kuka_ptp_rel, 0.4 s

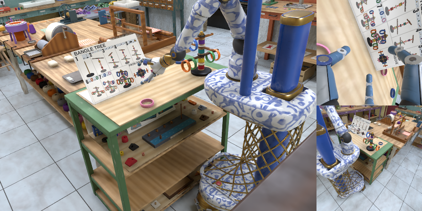R joints -100 33 -43 132 58 -25 54, 417 345 993, 80 20 -57, 48 -77 41, 100, tips 0 -59 147, 50 29 147, -50 29 146. Torso joints 577. Base. Camera -625 1105 1560, 67 -53 -51, -65 -75 -7

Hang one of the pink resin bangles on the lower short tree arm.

PTP_REL {A1 -7.84, A2 10.45, A3 2.09, A4 -7.83, A5 20.44, A6 1.28, A7 -7.65}
GRIP(100.1)
